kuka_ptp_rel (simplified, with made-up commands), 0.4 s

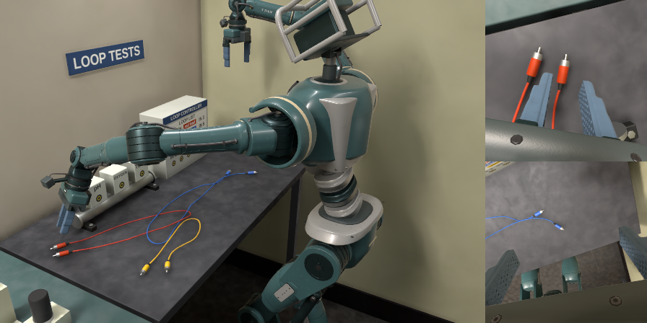R joints 134 28 -118 66 -53 102 -148, 514 -215 1222, 0 0 -100, 0 -100 0, 110. L joints 95 58 -121 67 -104 64 -91, 536 556 867, 13 40 -91, 95 -32 -1, 30. Torso joints 391. Base. Camera -452 1035 1524, 54 -73 -42, -80 -60 2

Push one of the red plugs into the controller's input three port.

R: PTP_REL {A1 -0.04, A2 -0.06, A3 0.00, A4 -0.08, A5 0.00, A6 0.00, A7 -0.02}
L: PTP_REL {A1 -0.43, A2 -0.08, A3 0.08, A4 -0.41, A5 0.29, A6 -0.48, A7 0.04}
